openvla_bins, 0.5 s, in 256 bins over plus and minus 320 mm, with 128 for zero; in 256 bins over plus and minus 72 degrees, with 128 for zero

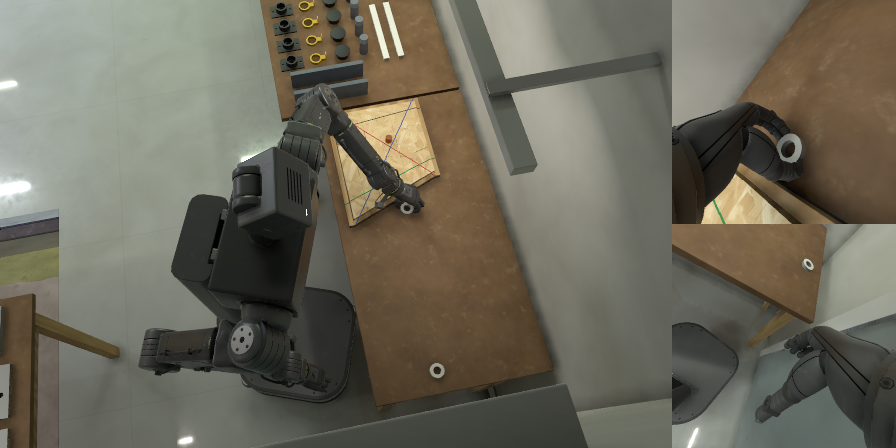R -78 414 1510, -29 31 90, 94 25 22, 81, tips 13 -10 103, 18 89 104, 3 90 105, -11 90 102, -24 88 86. L 232 -53 1775, 2 37 93, -99 -14 8, 42, tips 13 -12 104, 20 -66 105, 5 -66 105, -8 -33 55, -18 -33 50. Base. Camera 1645, -3 -38 -93

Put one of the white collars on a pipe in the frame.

128 128 128 128 128 128 255 128 128 128 128 128 128 128 128 128 128 128 128 128 128 128 128 128 128 128 128 128 69 128 126 128 128 130 128 128 129 128 128 128 128 128 128 128 128 128 128
